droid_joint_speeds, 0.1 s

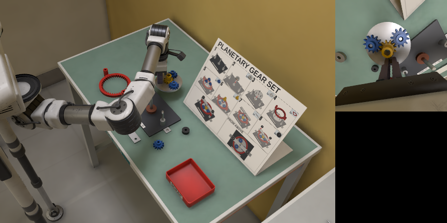R joints 48 103 -82 99 -75 96 74, 741 25 941, -1 0 -100, -36 -93 0, 7. Torso joints 551. Base. Camera 311 -909 1932, 29 59 -76, 90 -44 0

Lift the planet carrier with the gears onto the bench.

[-0.23, -0.16, -0.22, -0.21, -0.20, -0.17, -0.08, 1.00, 0.000, 0.000, 0.000, 0.00]
